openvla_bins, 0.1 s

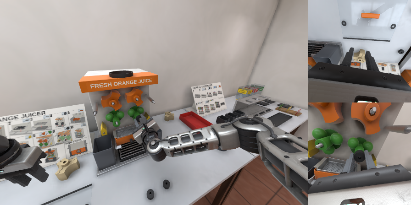R -77 85 534, -42 -39 82, 80 -58 14, 29. L -368 237 317, -2 83 55, -97 12 -21, 36. Base. Camera 542, 0 -91 -42

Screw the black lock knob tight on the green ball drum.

128 128 128 109 112 162 1 128 128 128 128 128 128 83 128 128 128
